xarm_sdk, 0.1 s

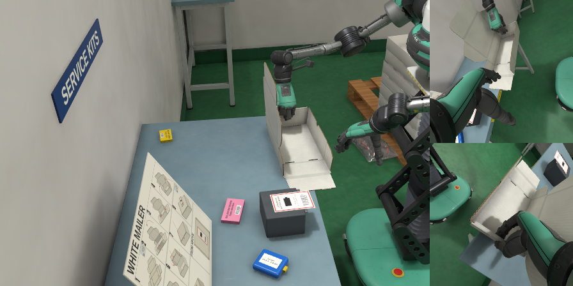R 507 -83 907, 5 -33 -94, -11 94 -33, 5, tips 15 32 123, 22 52 125, 7 52 123, -10 43 56, -22 42 51. L 341 323 999, -2 2 -100, -64 76 3, 96, tips 15 12 123, 21 -105 124, 4 -106 125, -12 -107 122, -28 -105 102. Base. Camera 710 1475 1830, 4 -83 -55, -100 0 -7
right.set_servo_cartesian([506.8, -83.0, 907.2, -160.4, 0.6, -173.0])
right.set_gripper_position(46)
right.move_thumb(14.7, 31.8, 122.9)
right.move_index(22.5, 51.6, 125.0)
right.move_middle(7.2, 52.4, 123.3)
right.move_ring(-10.0, 43.0, 55.7)
right.move_little(-22.1, 42.0, 50.7)
left.set_servo_cartesian([341.1, 323.4, 999.2, 178.3, -0.5, -139.8])
left.set_gripper_position(850)
left.move_thumb(14.9, 12.1, 122.9)
left.move_index(20.7, -105.2, 124.1)
left.move_middle(3.8, -106.4, 125.2)
left.move_ring(-12.5, -107.0, 121.6)
left.move_little(-27.6, -104.7, 102.0)
base.move(0.0, 0.0, 0.0)

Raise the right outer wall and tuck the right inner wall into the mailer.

right.set_servo_cartesian([506.8, -83.5, 906.4, -159.8, 0.5, -172.8])
right.set_gripper_position(0)
right.move_thumb(17.7, 70.2, 103.2)
right.move_index(18.3, 29.9, 113.6)
right.move_middle(4.8, 37.6, 114.7)
right.move_ring(-10.1, 43.2, 55.9)
right.move_little(-21.6, 41.5, 51.1)
left.set_servo_cartesian([314.6, 320.6, 954.1, 177.9, -0.6, -140.8])
left.move_thumb(14.9, 12.7, 122.6)
left.move_index(20.7, -105.4, 124.0)
left.move_middle(3.8, -106.0, 124.7)
left.move_ring(-12.4, -107.2, 121.3)
left.move_little(-27.8, -104.5, 102.4)
